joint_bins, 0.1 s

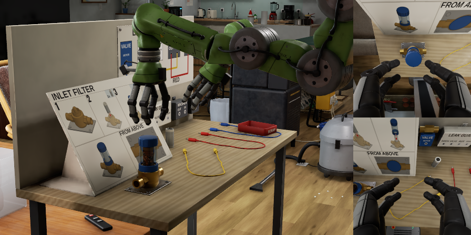R joints -12 -26 84 58 145 97 -111, 595 -110 201, 56 2 -82, 5 -100 1, 51, tips 18 -34 146, 18 34 147, -18 34 147, -18 -33 147. L joints -4 15 77 15 129 135 -138, 592 160 200, 0 0 -100, -3 -100 0, 52, tips 18 34 147, 18 -34 147, -18 -34 147, -18 34 147. Torso joints 777. Base. Camera -163 1387 511, 47 -86 -21, -88 -48 0

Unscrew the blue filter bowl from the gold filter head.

128 128 128 128 128 128 128 104 128 128 128 128 128 128 128 128 128 128 128 128 128 128 127 128 130 126 125 106 128 128 128 128 128 128 128 128 128 128 128 128 128 128 128 128
